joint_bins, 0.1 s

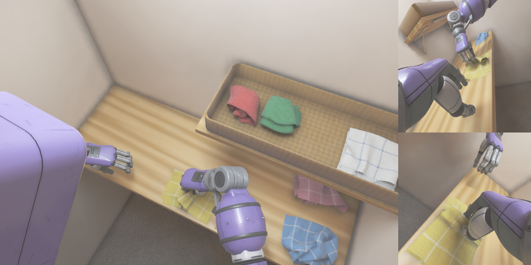R joints 44 22 -41 85 67 -74 -60, 421 -27 838, 0 3 -100, -4 100 3, 0, tips 16 45 121, 21 58 125, 4 57 123, -12 55 122. L joints 7 39 1 108 84 -66 -60, 370 210 888, 12 -25 -96, -42 86 -28, 47, tips 15 -16 124, 21 -77 126, 4 -78 126, -13 -78 122. Torso joints 506. Base. Camera 183 -213 1748, 42 26 -87, 44 -90 -5

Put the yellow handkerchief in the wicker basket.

126 131 131 137 128 127 136 0 128 128 128 128 128 128 128 128 128 128 128 128 128 128 128 128 128 128 128 124 128 128 128 128 128 128 128 128 128 128 128 128 128 128 128 128
